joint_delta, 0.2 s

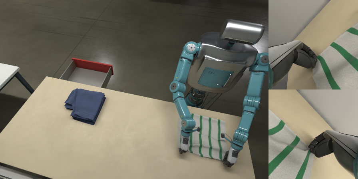R joints 53 9 -39 53 17 -56 28, 660 -158 834, 0 0 -100, 100 0 0, 0, tips 14 47 121, 24 54 125, 4 55 124. L joints 54 4 -37 48 12 -56 29, 664 131 834, 1 0 -100, -100 0 -1, 0, tips 17 -47 120, 20 -58 125, 5 -54 123. Torso joints 339. Base. Camera 1052 -418 1951, -59 -15 -80, -25 97 1

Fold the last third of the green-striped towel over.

R500503501511501489500500t504521489i495482491m501492496 L499503501513500488500500t502481490i500518492m500505497 B500500500
